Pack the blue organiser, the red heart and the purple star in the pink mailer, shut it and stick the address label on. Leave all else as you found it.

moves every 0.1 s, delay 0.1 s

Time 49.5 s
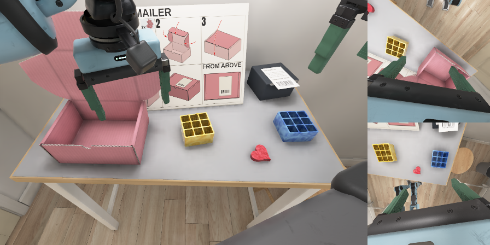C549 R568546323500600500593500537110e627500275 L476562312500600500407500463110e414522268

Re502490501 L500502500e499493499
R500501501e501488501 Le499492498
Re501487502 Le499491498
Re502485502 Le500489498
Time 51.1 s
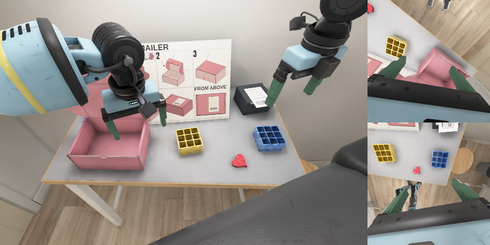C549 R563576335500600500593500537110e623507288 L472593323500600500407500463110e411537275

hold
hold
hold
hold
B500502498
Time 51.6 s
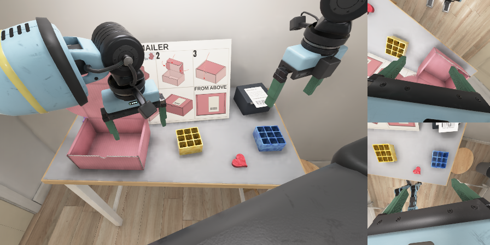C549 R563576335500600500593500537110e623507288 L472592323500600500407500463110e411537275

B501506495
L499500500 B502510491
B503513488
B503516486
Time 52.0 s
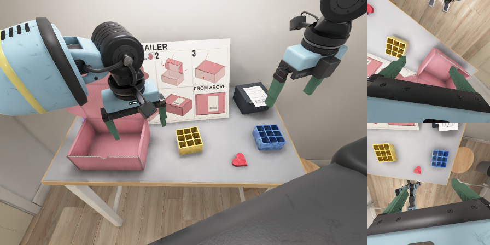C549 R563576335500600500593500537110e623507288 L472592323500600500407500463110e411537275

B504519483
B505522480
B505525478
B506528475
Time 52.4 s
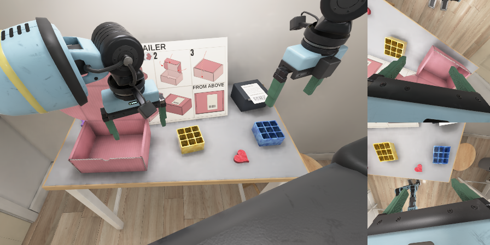C549 R563576335500600500593500537110e622507286 L472593323500600500407500463110e410537275

B506530473
B507531471
B507533470
B508535468
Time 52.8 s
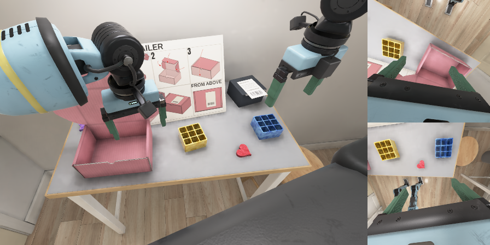C549 R563576335500600500593500537110e623507288 L472593323500600500407500463110e411537275

B508537467
B508537467
B508537467
B508538466
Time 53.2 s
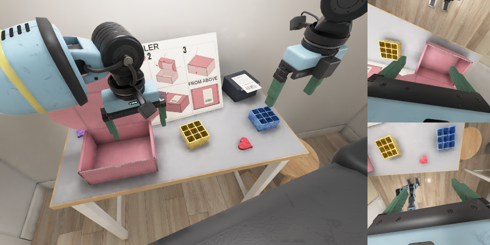C549 R563576335500600500593500537110e623507288 L472593323500600500407500463110e411537275

B509538466
B509537466
B508536467
B507535468
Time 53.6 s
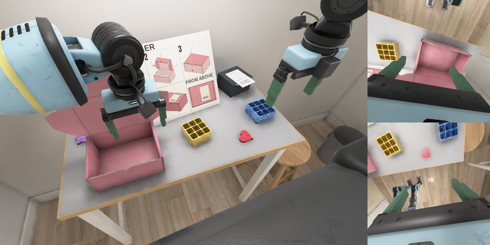C549 R563576335500600500593500537110e622507286 L472593323500600500407500463110e410537276

B507534470
B507532471
B507530473
B506527475
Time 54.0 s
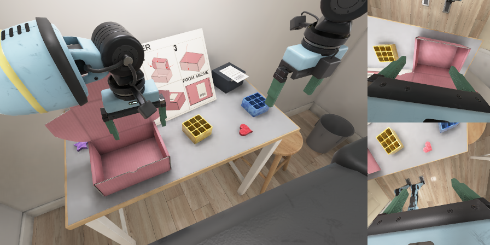C549 R563576335500600500593500537110e623507286 L472592323500600500407500463110e410537276

B505525478
R501500500 B504522480
B504519483
B503516485
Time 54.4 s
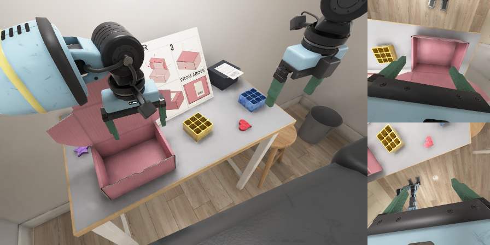C549 R563576335500600500593500537110e623507287 L472592323500600500407500463110e411537275

B503513488
B502509492
B501506495
hold
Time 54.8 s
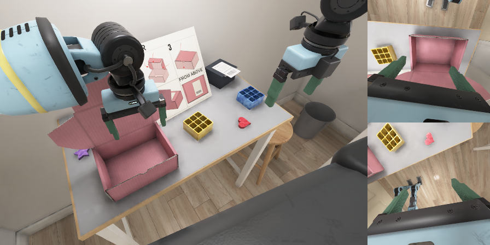C549 R563576335500600500593500537110e623507288 L472593323500600500407500463110e411537275

hold
hold
hold
hold
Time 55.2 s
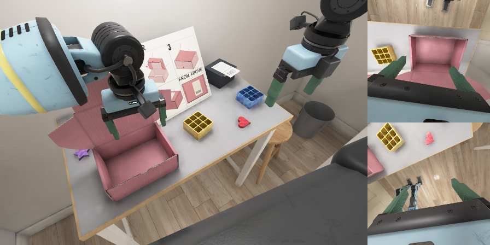C549 R563576335500600500593500537110e623507287 L472593323500600500407500463110e411537275

hold
R502500501
R506501504501502500500
R513501508503505501500
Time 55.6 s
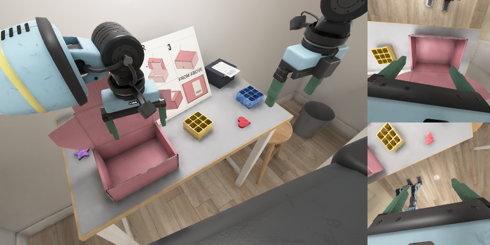C549 R564576335500600500593500537110e624508287 L472593323500600500407500463110e411537275

R520502512504508501500
R525506514504510502500
R528509516504511502500e518532492
R530513517504513502500
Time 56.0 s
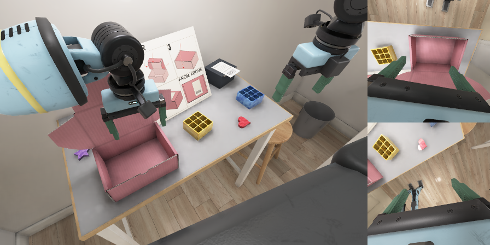C549 R573578341498600506597500524110e631518283 L472592323500600500407500463110e411537275

R529518517504514502500
R526523517503513502500e511542496
R521527517502512502500e507547500
R514530516502512501500e502548504
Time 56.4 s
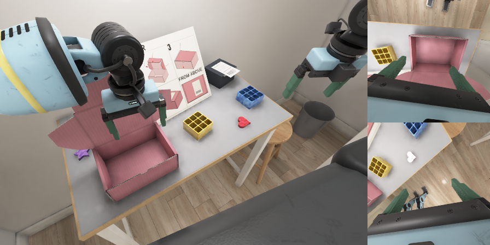C549 R585586348496599512600503505110e636537282 L472593323500600500407500463110e411537275

R506530515501510501500e497544506
R498530515500508501500e493543509
R492526515501507500500e488538513
R489525513500505499500e486533514
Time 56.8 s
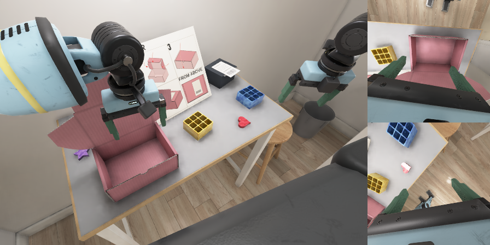C549 R587597354496599513599506491110e634552285 L472592323500600500407500463110e411537275

R487519512500504499500
R487514509
R489510507501501500500
R493506504501501500500
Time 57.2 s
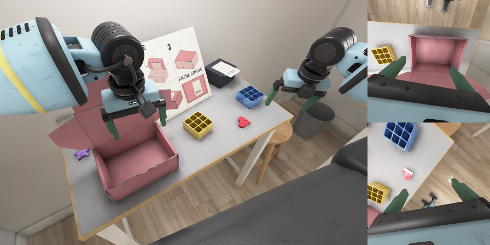C549 R581607360497599514599505485110e627566291 L472592323500600500407500463110e411537275

hold
R500500500
R500500500
hold
R499501501500500500470 L500500500500500500468
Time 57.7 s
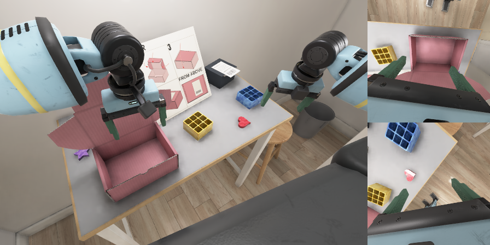C549 R580608361497599514599505484110e626567291 L472592323500600500407500463110e411537275

R490509505501500499500 L489503490499491499500
R478521510501500498500 L475507476497479498500
R467530515501501497500 L464510468496470498500
R462535518502501497500 L459510466496466498500
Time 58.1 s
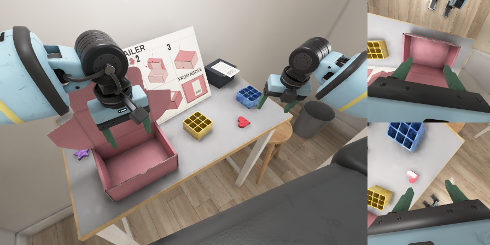C549 R574614364499599515599503484080e622572294 L464594316502600498417501444078e404538271

R468535515503501497500 L458509467495465498500
R478532510 L459508470494465499500
R488527505501500499500 L461507474494466499500e467502467
R496522502 L461506477494466499500e469501465
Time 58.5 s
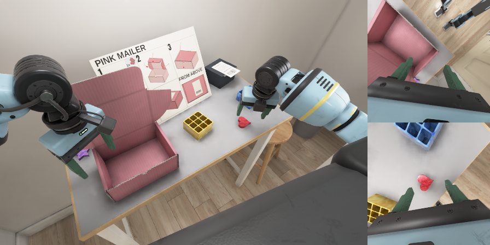C549 R561630370503598518599500483080e608584301 L444599301508599493463496407078e382541254

R499514500501500500500 L461505480494465500500e473502466
R500506500 L462506482494465500500e477503467
L464505486494465500500e481502469
L465505489493465500500e484502472
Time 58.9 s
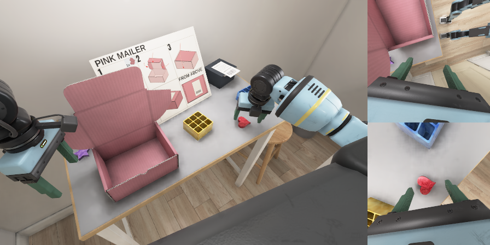C549 R561634370503598519599500483080e608585300 L427601294514599490516487402078e371542239

L466506492493466500500e488502476
L468505495493466501500
R500499500 L470504498493466501500
L472507500493466501500
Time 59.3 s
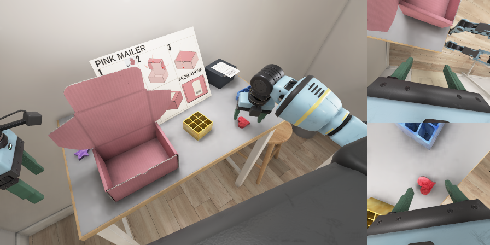C549 R561634370503598519599500483080e608585300 L413604291520597488563478426078e366543229

L474506503493466502500
L477506506492466502500
L480507509492465501500e500500500
L482508511492466501500e501499503
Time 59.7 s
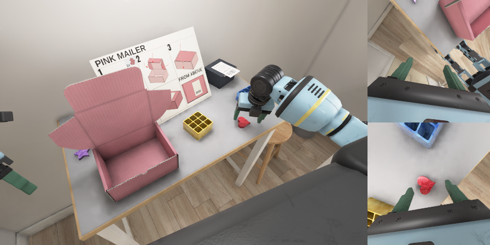C549 R561634370503598519599500483080e608585300 L402607294525596488592473472078e365544227

L485508514492466502500
L488509517492466502500
L492511519492466501500
L495513521492466501500
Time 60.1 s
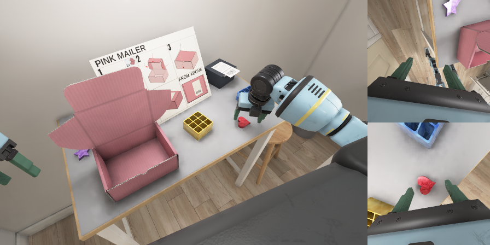C549 R561634370503598519599500483080e608585300 L397611301529595490593474526078e367545231

L499514523491466502500
L503514526491466502500
L507516529491466501500
L510518531492466501500e516506526
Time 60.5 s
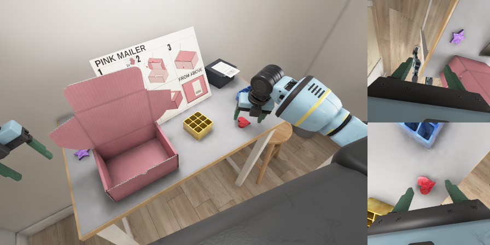C549 R561634370503598519599500483080e608585300 L398617312532594492567483572078e373549241

L515520533492466501500
L519521535491466501500
L522520534492469501500
L521519530493474501500
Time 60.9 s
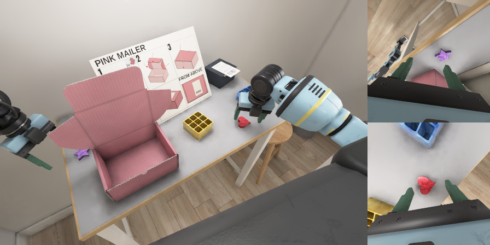C549 R561634369503598519599500483080e608585300 L406626327534594496523496597078e383553254

L515518521496482501500
L508518510498491501500
L502513503
hold
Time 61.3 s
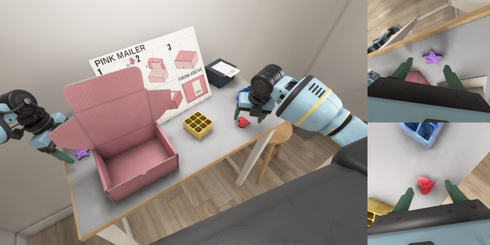C549 R561634369503598519599500483080e608585300 L410633333534594498506501600078e390558260

hold
L500500500
L500502501
L500504502
L501505502
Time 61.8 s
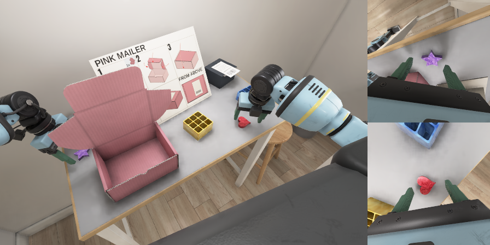C549 R561634370503598519599500483080e608585300 L410634333534594498506500600078e391558261

L501505502500501500500
L500505502
L500505501
L500505501
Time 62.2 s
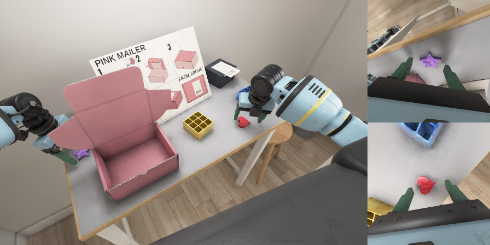C549 R561634369503598519599500483080e608585300 L410636334534594498507500600078e392560262

L500506501
L501506500
L500506500
L500505500
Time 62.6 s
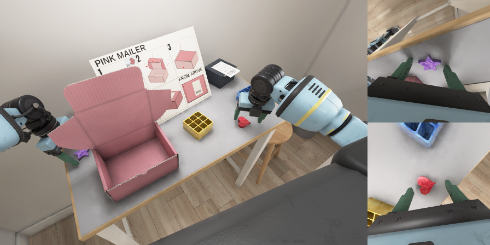C549 R561634369503598519599500483080e608585300 L411639334534594498507500600078e394562262

L500505500
L500500500
hold
hold
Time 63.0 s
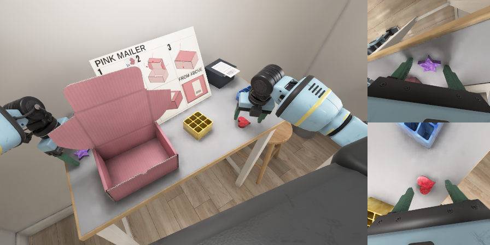C549 R561634369503598519599500483080e608585300 L410639334534594498507500600078e394562263

hold
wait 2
L500499500
L500498500500500500460
L500498500500500500460
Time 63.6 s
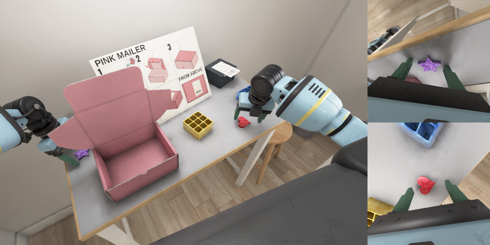C549 R561634369503598519599500483080e608585300 L410639334534594498507500600078e394562262

L500500500500500500460
L500500500500500500460
L500500499500500499460
L500500500500500500490
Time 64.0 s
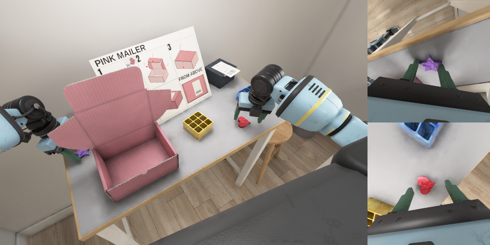C549 R561634370503598519599500483080e608585300 L410639334534594498507500600048e394561262

L500499500500500500490
L500494500500500500490
L500486500
L500478500
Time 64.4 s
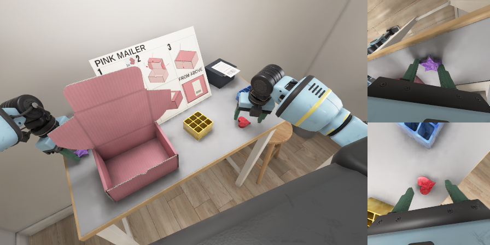C549 R561634369503598519599500483080e608585300 L410636334534594498507500600048e392560262

L500475500
L500484500
L501495500
hold
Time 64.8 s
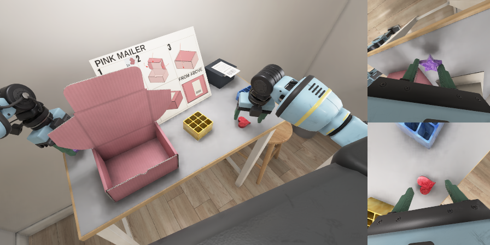C549 R561634369503598519599500483080e608585300 L410629334534594498507500600048e390556261

L500500500
L498498498500502500500
L491488485500511500500
L483478471500521500500
L481471459500528500500
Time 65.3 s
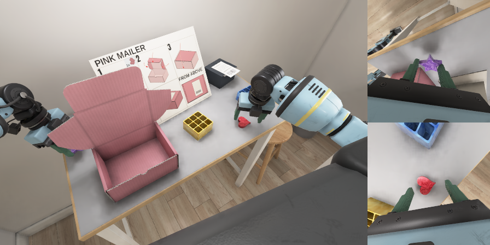C549 R561634369503598519599500483080e608585300 L409627331534594495514500599048e388554259

L486470451499532499500
L494471448499534499500
L502473448499534500500
L510476451499534500500
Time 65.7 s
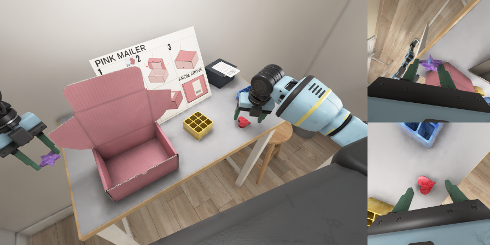C549 R561634370503598519599500483080e608585300 L403613308527594479562500578048e374544243

L517480454499535500500e489485481
L523484459499535499500e494487489
L528488466499534499500
L534493475499534500500
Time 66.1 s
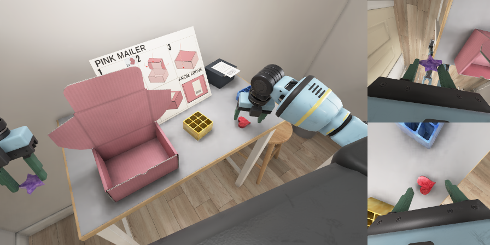C549 R561634369503598519599500483080e608585300 L411604289513594469593500536048e371539238

L538496485499535500500
L540502497499534500500
L542507509500534500500
L542511522500532500500e537502544
